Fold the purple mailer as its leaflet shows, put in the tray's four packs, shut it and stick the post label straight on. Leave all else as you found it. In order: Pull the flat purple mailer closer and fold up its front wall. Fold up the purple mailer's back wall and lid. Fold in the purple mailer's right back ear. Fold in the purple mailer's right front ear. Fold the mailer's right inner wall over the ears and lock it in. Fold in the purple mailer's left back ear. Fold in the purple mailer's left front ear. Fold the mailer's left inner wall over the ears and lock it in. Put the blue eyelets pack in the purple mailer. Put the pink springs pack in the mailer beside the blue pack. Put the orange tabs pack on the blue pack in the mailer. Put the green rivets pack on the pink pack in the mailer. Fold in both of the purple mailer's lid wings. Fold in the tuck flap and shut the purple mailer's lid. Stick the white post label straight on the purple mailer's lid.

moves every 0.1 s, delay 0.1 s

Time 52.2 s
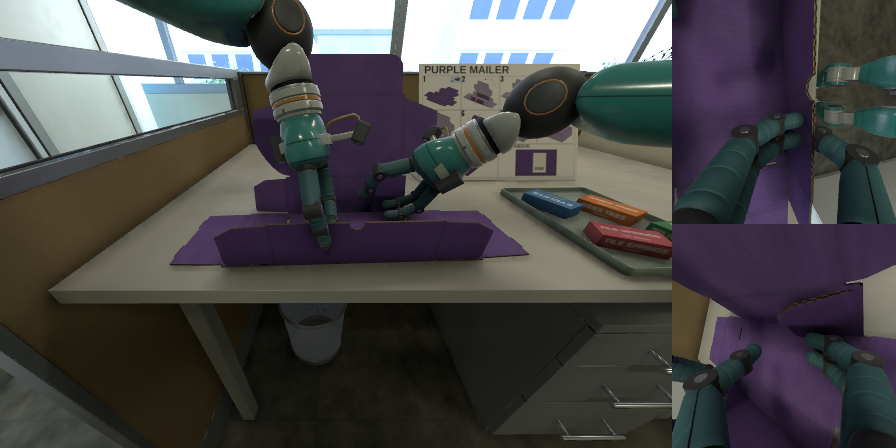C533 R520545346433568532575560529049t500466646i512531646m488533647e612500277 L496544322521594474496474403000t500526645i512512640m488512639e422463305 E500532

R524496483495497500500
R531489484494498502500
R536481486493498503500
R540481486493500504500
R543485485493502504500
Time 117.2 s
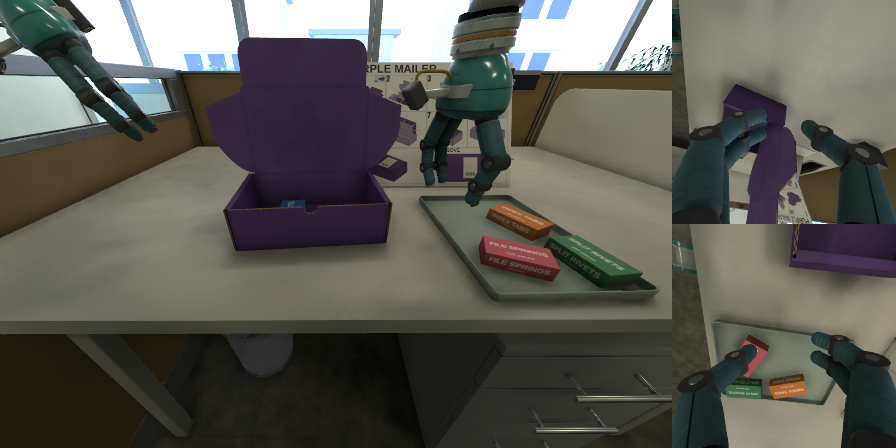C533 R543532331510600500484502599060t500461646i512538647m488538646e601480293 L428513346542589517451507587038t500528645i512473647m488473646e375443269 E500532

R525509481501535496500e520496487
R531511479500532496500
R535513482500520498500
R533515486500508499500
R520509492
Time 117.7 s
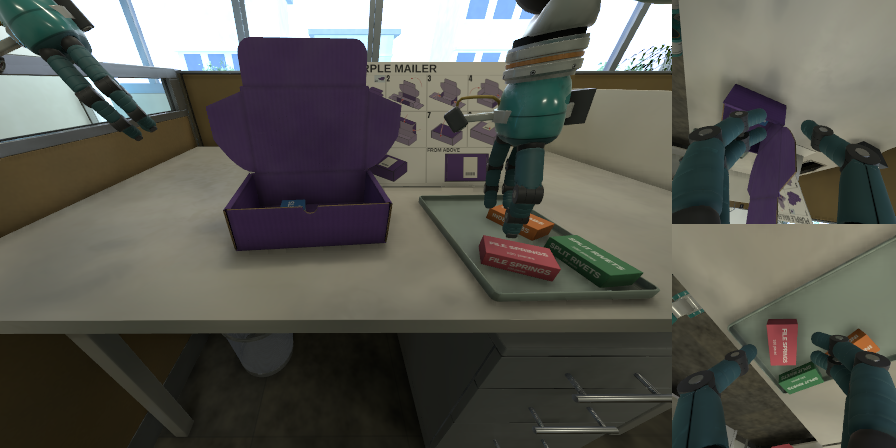C533 R558537320514599494540500592060t500461646i512538647m488538646e613479285 L428513346542589517451507587038t500528645i512473647m488473646e375443269 E500532

R507503497
hold
hold
R500513498
R499526496
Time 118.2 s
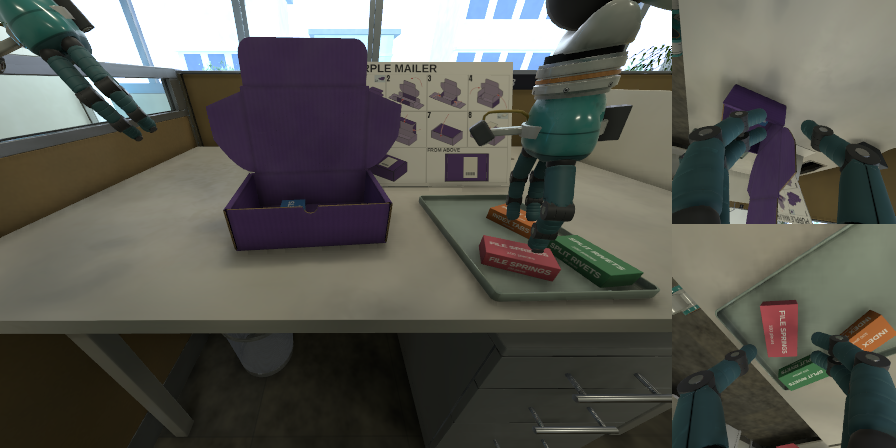C533 R563539318514599494541500591060t500461646i512538647m488538646e617479281 L428513346542589517451507587038t500528645i512473647m488473646e375443269 E500532

R500527497
R500519499
R500510500
hold
R500501500
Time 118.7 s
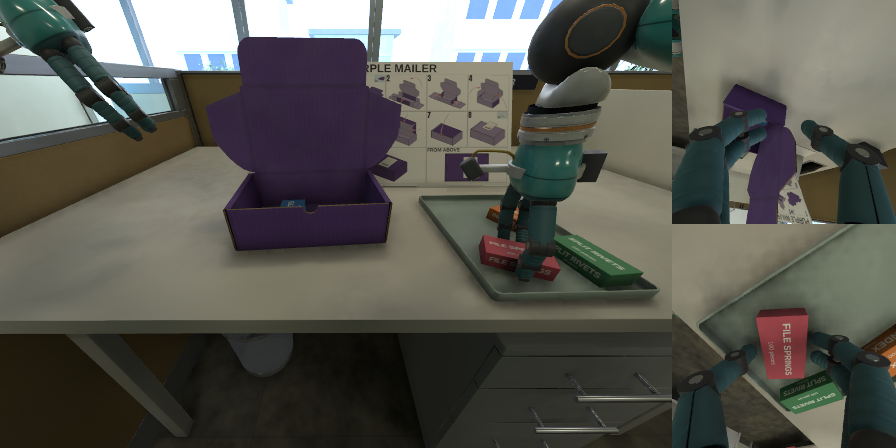C533 R563550317515599493541500591060t500461646i512538647m488538646e616484280 L428513346542589517451507587038t500528645i512473647m488473646e375443269 E500532

hold
Rt500504500i500496500m500496500
Rt500505500i500495500m500495500
Rt500505500i500495500
Rt500505500i500495500m500495500
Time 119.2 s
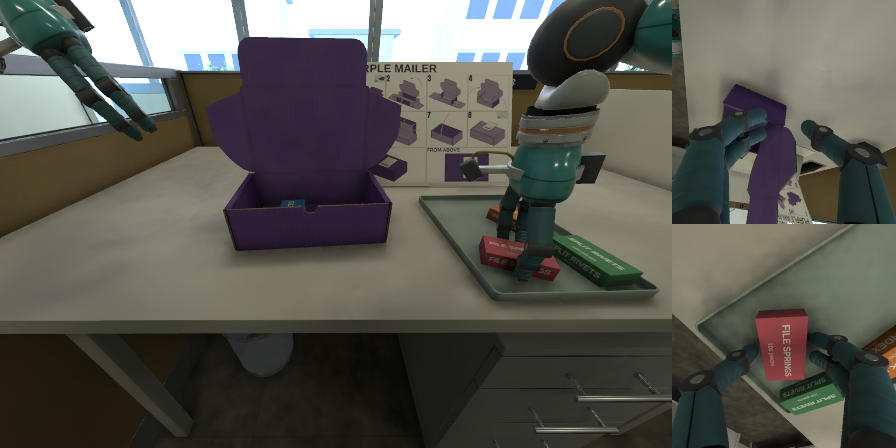C533 R563550317515599494541500591055t500463646i512536647m488535647e616484280 L428513346542589517451507587038t500528645i512473647m488473646e375443269 E500532

Rt500505500i500495500m500495500
Rt500505500i500495500m500495500
Rt500505500i500495500m500495500
Rt500501500i500495500m500499500
Rt500503499i500497499m500498499
Rt500508498i500495499m500495499
Rt500512497i500492498m500492498
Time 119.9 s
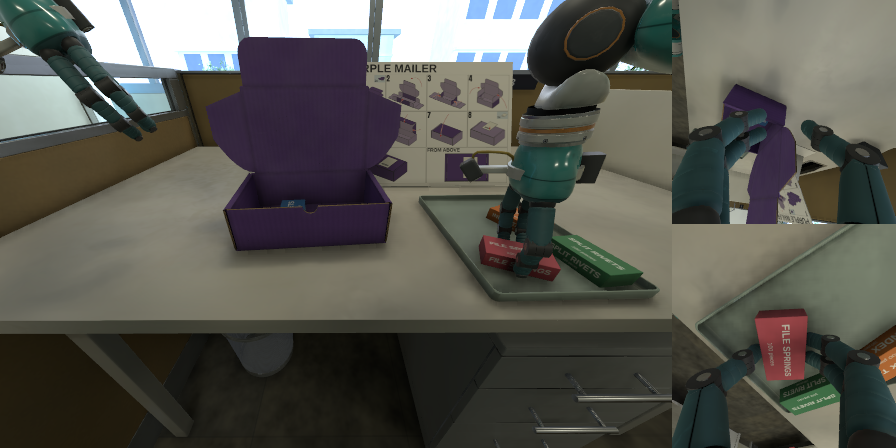C533 R563550317515599494541500591043t500469646i512529647m488530647e616484280 L428513346542589517451507587038t500528645i512473647m488473646e375443269 E500532

Rt500512497
R500499500t500512497i500491498m500491498
R500496500
R500490500
R500478500
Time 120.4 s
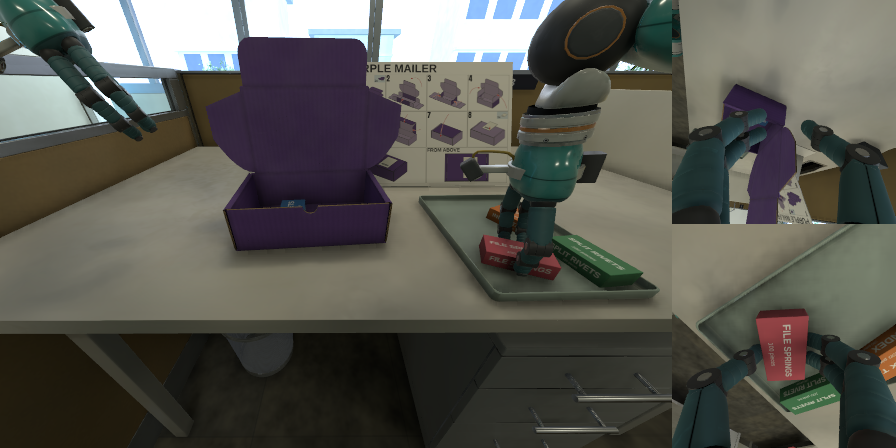C533 R563550317515599493541500591041t500471645i512529647m488529646e616484280 L428513346542589517451507587038t500528645i512473647m488473646e375443269 E500532

R500469500
R500477500
hold
hold
hold
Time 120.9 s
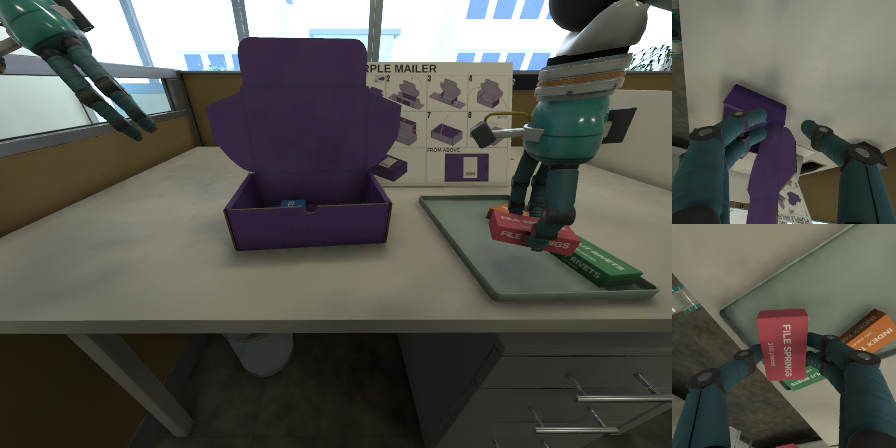C533 R563540317514599494541500591041t500471645i512529647m488529646e617479280 L428513346542589517451507587038t500528645i512473647m488473646e375443269 E500532

R481486512500494501500e485495516
R463473522500486502500
R462476524499475503500
R471488522499466504500
R477493520500462504500
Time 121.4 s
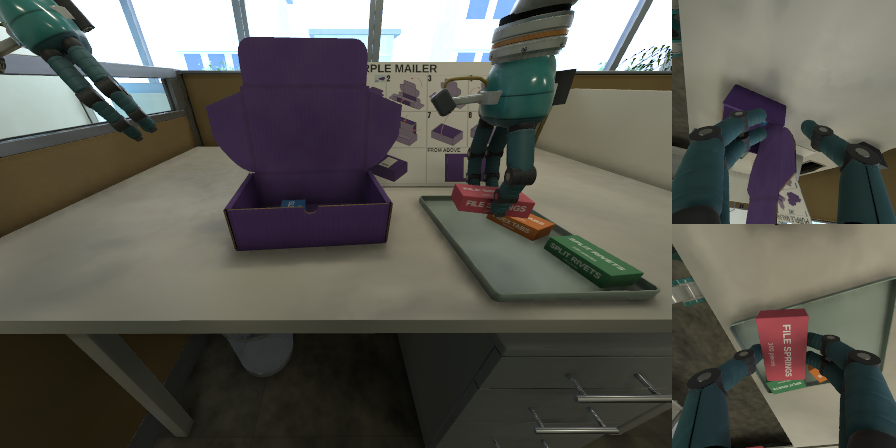C533 R550532326512599496514502599041t500471645i512529647m488529646e608477289 L428513346542589517451507587038t500528645i512473647m488473646e375443269 E500532

R479494520501462503500
R479495520501462503500
R479495519501461502500
R479495519502461502500
R479495519502462501500e485493509
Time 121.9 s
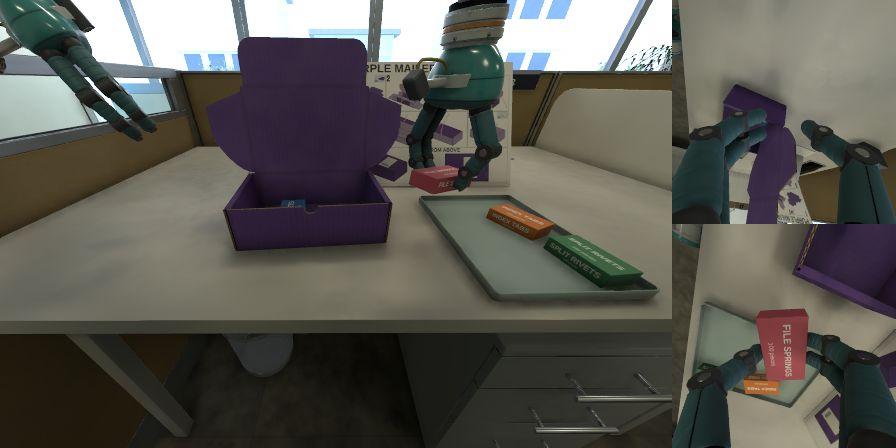C533 R538528337507600504444500583041t500471645i512529647m488529646e598476296 L428513346542589517451507587038t500528645i512473647m488473646e375443269 E500532

R479495519502462500500e483491510
R476495519503461500500
R466497517503462500500
R456499515504464499500
R446503509504470499500
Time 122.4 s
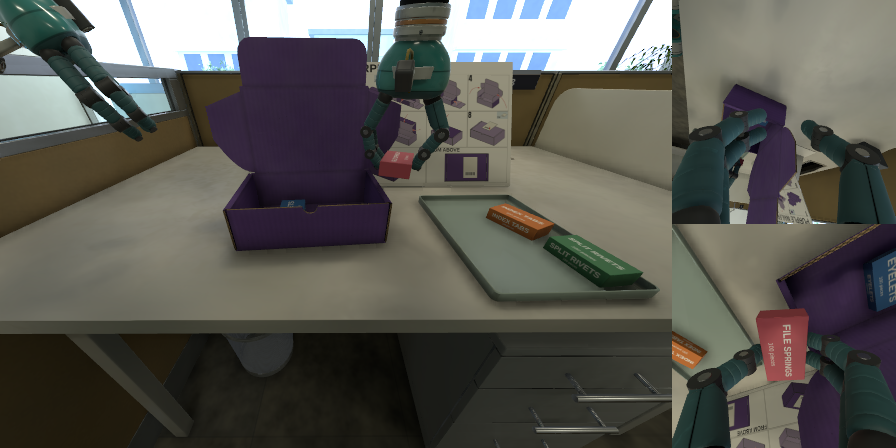C533 R522526347501599511403498526041t500471645i512529647m488529646e587473301 L428513346542589517451507587038t500528645i512473647m488473646e375443269 E500532

R442509505503477499500
R452525502502484499500
R467541501502490499500
R484544500501495500500
R495538500e494517497
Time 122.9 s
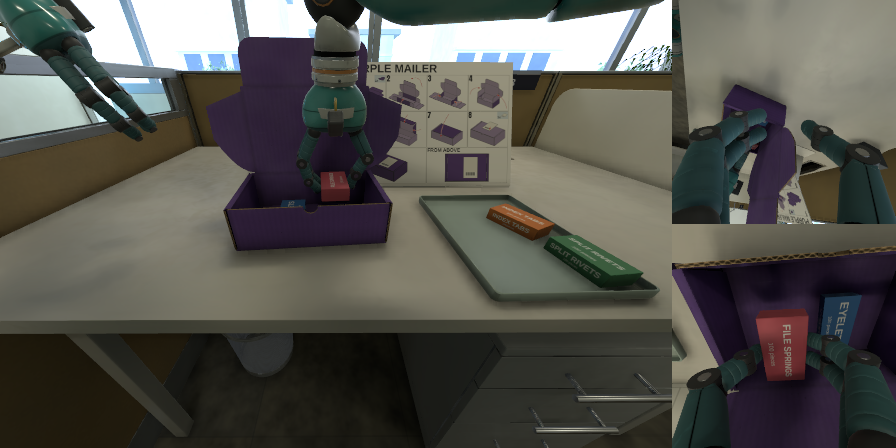C533 R498540350499599515400500492041t500471645i512529647m488529646e565479306 L428513346542589517451507587038t500528645i512473647m488473646e375443269 E500532

R500528500e498511497
R501518500
R500508500
R500504499
hold
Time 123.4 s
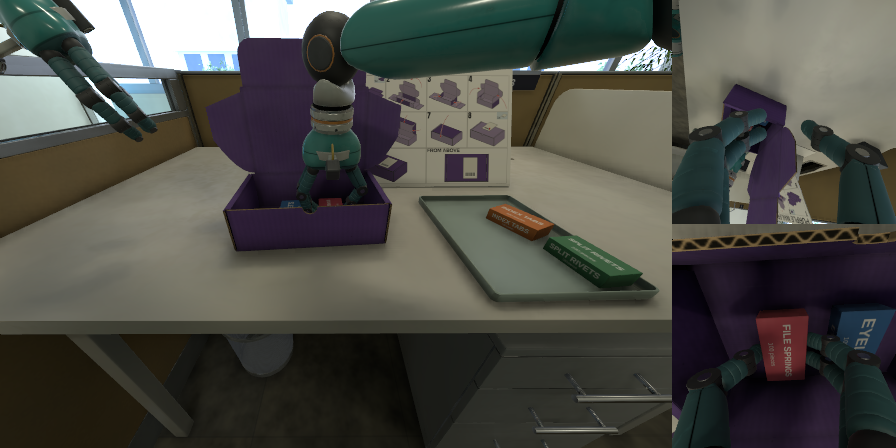C533 R498551350499599516400500491041t500471645i512529647m488529646e563485304 L428513346542589517451507587038t500528645i512473647m488473646e375443269 E500532

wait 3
R500499500
hold
R500499500
hold
hold
Rt500505499i500495499m500495499
Rt500499500i500499500m500499500
Rt500498500i500502500m500502500
Rt500498500i500503500m500503500
Rt500497500i500504500m500504500
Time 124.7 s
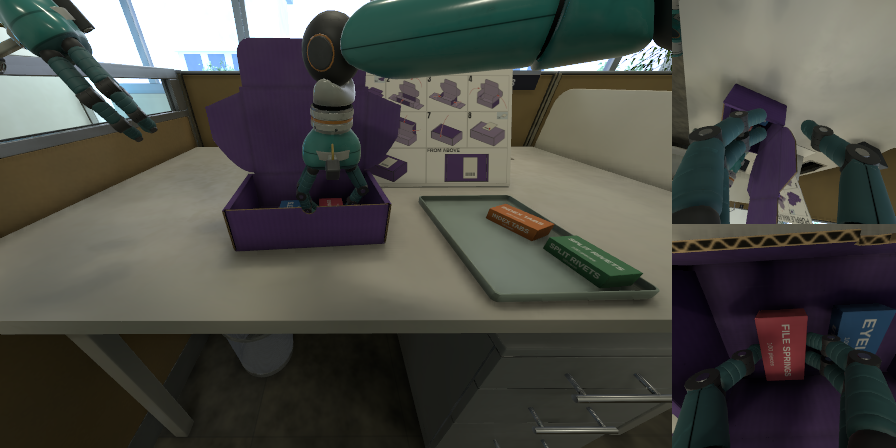C533 R498551349499599516400500492045t500468646i512530647m488530646e563485304 L428513346542589517451507587038t500528645i512473647m488473646e375443269 E500532

Rt500492500i500508500m500508500
Rt500493500i500508500m500506500
Ri500508500
Ri500506499m500502500
hold
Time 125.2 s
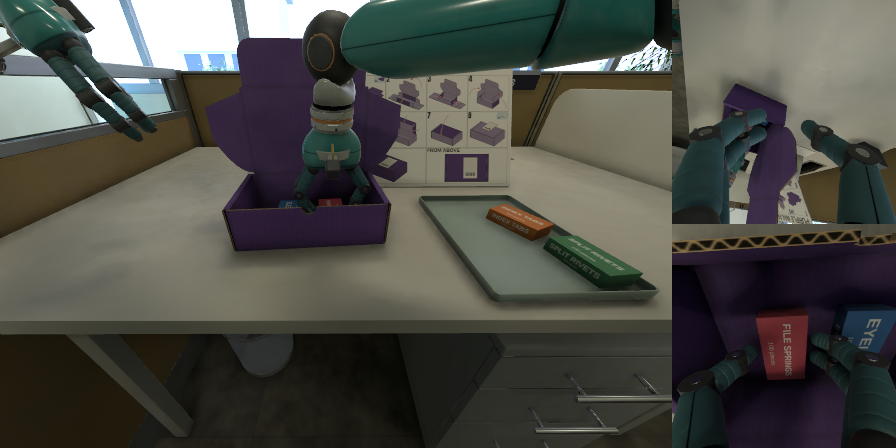C533 R498551349499599516400500492059t500461645i512538647m488537646e563485304 L428513346542589517451507587038t500528645i512473647m488473646e375443269 E500532

R500499500
R500498500i500501500
R500484500i500499500
R501460500i500497501
R510448500
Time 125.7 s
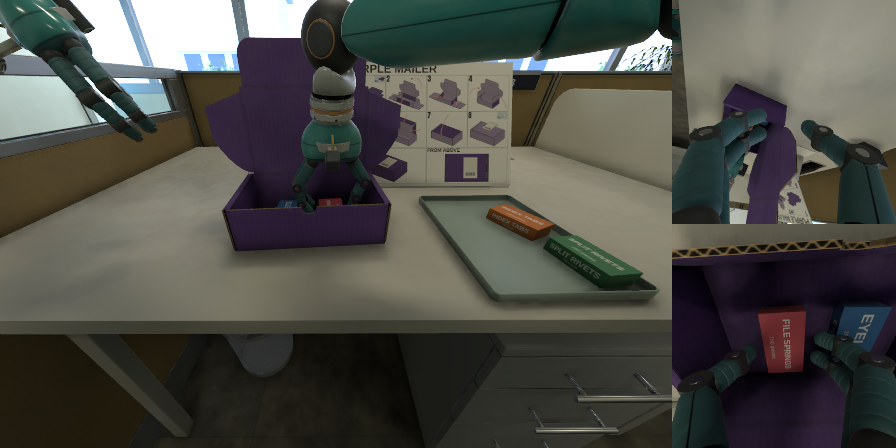C533 R498545349499599516400500492061t500461645i512541646m488538646e564484304 L428513346542589517451507587038t500528645i512473647m488473646e375443269 E500532

R525452499500498500500
R541466498i500499500
R553482498499497500500e549488491
R559495497499495500500e553492485
R561501495500494500500
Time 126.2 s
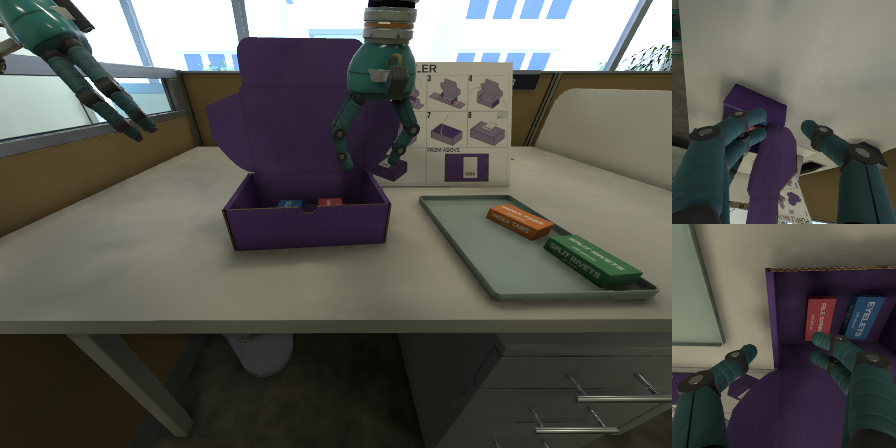C533 R518526349498599516401500488060t500461645i512538647m488538646e581473304 L428513346542589517451507587038t500528645i512473647m488473646e375443269 E500532

R560505494500492500500
R560510493499490499500
R559511493500489500500
R559512493500489500500
R559514492500489500500
